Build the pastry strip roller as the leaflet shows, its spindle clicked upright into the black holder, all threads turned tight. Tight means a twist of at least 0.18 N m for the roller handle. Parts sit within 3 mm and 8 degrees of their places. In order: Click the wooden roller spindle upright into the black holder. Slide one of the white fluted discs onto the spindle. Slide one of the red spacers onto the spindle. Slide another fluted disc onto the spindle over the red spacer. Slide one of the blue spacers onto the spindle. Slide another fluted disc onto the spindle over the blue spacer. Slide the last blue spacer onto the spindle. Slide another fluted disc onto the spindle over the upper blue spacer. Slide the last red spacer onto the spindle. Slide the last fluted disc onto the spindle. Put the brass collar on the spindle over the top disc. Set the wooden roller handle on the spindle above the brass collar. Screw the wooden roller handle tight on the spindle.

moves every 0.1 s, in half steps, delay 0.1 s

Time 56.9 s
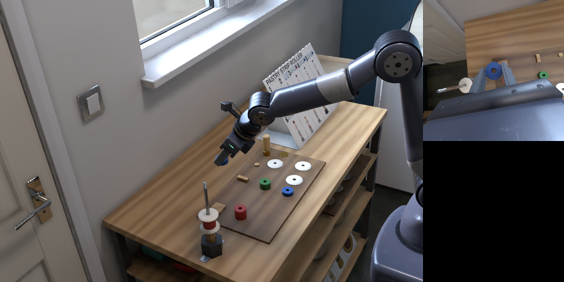C532 R487686520447581525542499591036e593603487

R464460404500470500500
R468474414500476500500
R474486425500482500500
R481496446498490500500
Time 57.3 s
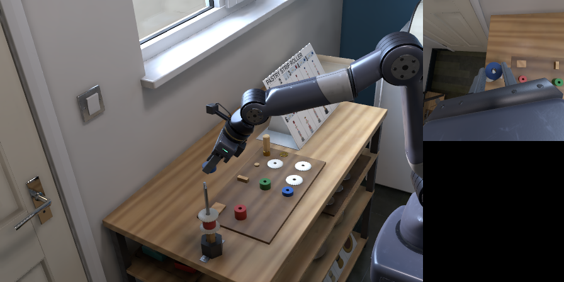C532 R480678501443581514523499597036e593602483

R489502468498496501500
R497504487500498502500
hold
hold
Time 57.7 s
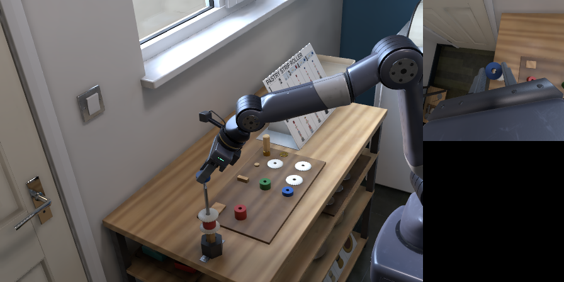C532 R476678490442581510517500599036e590603481

hold
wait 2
R503498505
hold
hold
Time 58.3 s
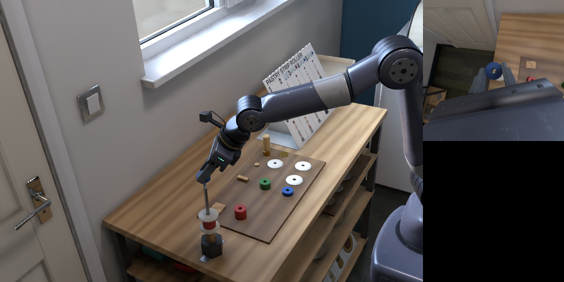C532 R476678491442581510517500599036e590603481

hold
R504506501
R504516501
R503524503
R503526503
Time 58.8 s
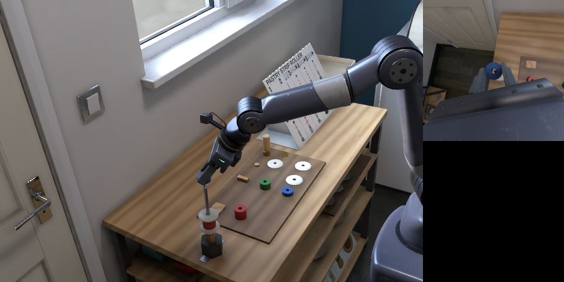C532 R476680491442581510517500599036e590603481

R504528501
R502532500
R502544500
R502558500498500500500
